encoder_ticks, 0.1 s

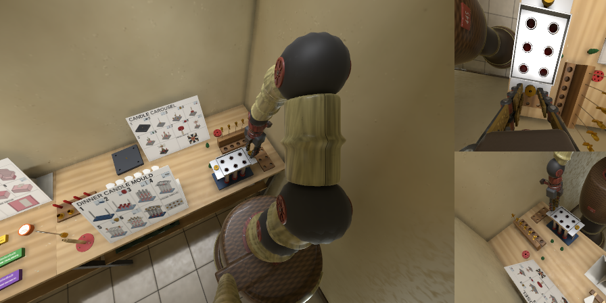R joints 22 2 43 109 0 25 -125, 417 -157 1020, 1 -1 -100, 97 23 0, 34. Torso joints 371. Base. Camera 36 161 1846, 45 -21 -87, -43 -90 0
2300,2069,2542,3288,2044,2334,627,34,371,0,0,2048

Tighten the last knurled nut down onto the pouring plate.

2298,2072,2540,3287,2050,2334,276,21,371,0,0,2048
